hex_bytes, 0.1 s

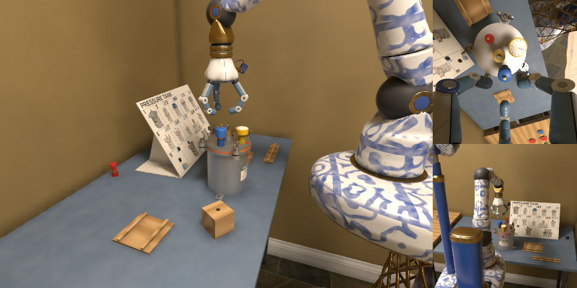R 14 185 684, 1 100 1, 24 1 -97, 46, tips 0 -31 133, 27 15 133, -27 15 132. Base. Camera 453, 0 38 93, 100 0 0

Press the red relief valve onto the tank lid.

800800800800800800ADE80080080080080080080080080082480F800
